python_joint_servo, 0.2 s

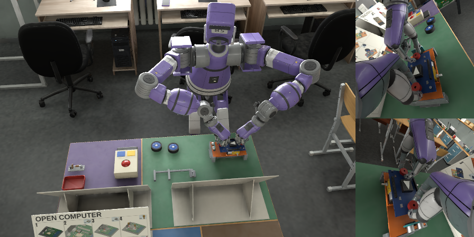R joints 125 40 -114 120 62 -40 42, 452 -22 80, -1 0 -100, 62 78 -1, 7, tips 14 32 124, 16 63 125, 7 44 65, -10 41 58. L joints 125 50 -115 115 95 -35 -11, 452 82 79, 0 1 -100, -34 94 1, 8, tips 16 -30 124, 15 -62 125, 6 -44 65, -10 -41 57. Torso joints 431. Base. Camera 1549 -325 1363, -71 5 -70, 8 100 -1
right.servo_j([2.181, 0.700, -1.991, 2.091, 1.085, -0.699, 0.734])
right.gripper.move(0.007)
right.move_thumb(0.014, 0.032, 0.124)
right.move_index(0.016, 0.063, 0.125)
right.move_middle(0.007, 0.044, 0.065)
right.move_ring(-0.010, 0.041, 0.058)
left.servo_j([2.189, 0.876, -2.006, 2.003, 1.657, -0.616, -0.188])
left.gripper.move(0.008)
left.move_thumb(0.016, -0.030, 0.124)
left.move_index(0.015, -0.062, 0.125)
left.move_middle(0.006, -0.044, 0.065)
left.move_ring(-0.010, -0.041, 0.057)
torso.move(0.431)
base.move(0.000, 0.000, 0.000)

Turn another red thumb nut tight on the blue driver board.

right.servo_j([2.117, 0.669, -1.914, 2.170, 0.856, -0.971, 1.185])
right.gripper.move(0.000)
right.move_thumb(0.017, 0.048, 0.118)
right.move_index(0.018, 0.047, 0.120)
right.move_middle(0.007, 0.044, 0.064)
left.servo_j([2.052, 0.838, -1.826, 1.837, 1.985, -0.841, -0.809])
left.gripper.move(0.000)
left.move_thumb(0.016, -0.045, 0.120)
left.move_index(0.018, -0.046, 0.120)
left.move_middle(0.006, -0.045, 0.063)
